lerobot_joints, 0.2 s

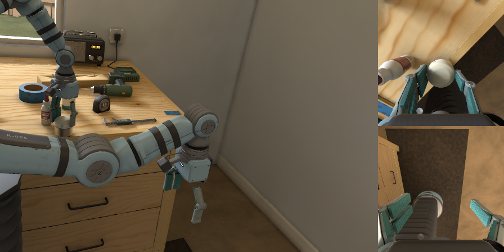R joints 69 0 45 0 -115 0, 551 -213 109, 0 0 -100, 0 -100 0, 120. L joints -48 141 99 132 -34 52, 382 389 59, 1 1 -100, 66 -75 0, 60. Torso joints 358. Camera 147 -804 650, 49 77 -42, 87 -46 18
{"right_j1.pos": 69.2, "right_j2.pos": 0.0, "right_j3.pos": 45.4, "right_j4.pos": 0.0, "right_j5.pos": -114.6, "right_j6.pos": 0.0, "right_grip.pos": 100, "left_j1.pos": -48.4, "left_j2.pos": 141.0, "left_j3.pos": 99.5, "left_j4.pos": 132.1, "left_j5.pos": -34.2, "left_j6.pos": 52.1, "left_grip.pos": 50, "t1.pos": 357.7}

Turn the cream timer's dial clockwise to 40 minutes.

{"right_j1.pos": 69.8, "right_j2.pos": -0.2, "right_j3.pos": 43.9, "right_j4.pos": -0.1, "right_j5.pos": -113.9, "right_j6.pos": 0.1, "right_grip.pos": 100, "left_j1.pos": -50.3, "left_j2.pos": 141.4, "left_j3.pos": 98.2, "left_j4.pos": 134.5, "left_j5.pos": -33.6, "left_j6.pos": 26.3, "left_grip.pos": 46, "t1.pos": 357.4}
